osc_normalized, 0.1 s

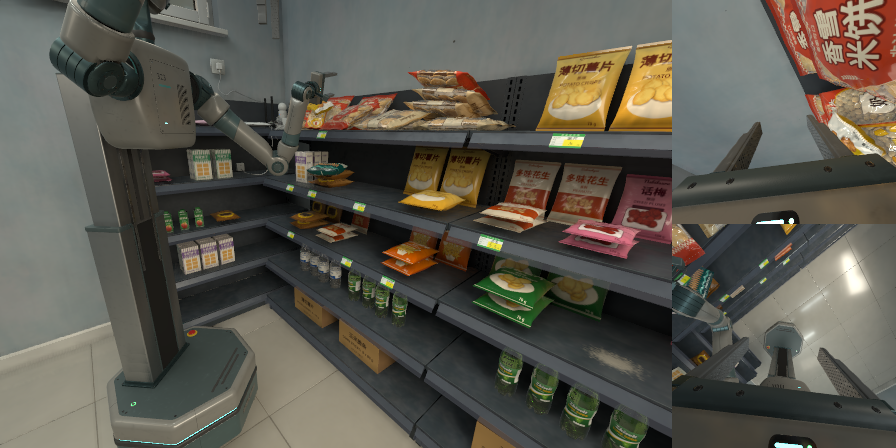R 439 59 1559, 0 0 -100, 0 -100 0, 128. L 595 568 1471, 43 87 24, -17 34 -93, 83. Camera 728 -966 1249, -7 95 -30, 100 7 1

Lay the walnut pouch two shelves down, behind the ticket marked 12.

[0.000, 0.000, 0.000, 0.000, 0.000, 0.000, -1.00, -0.030, 0.014, -0.048, -0.094, -0.035, 0.051, -0.30]
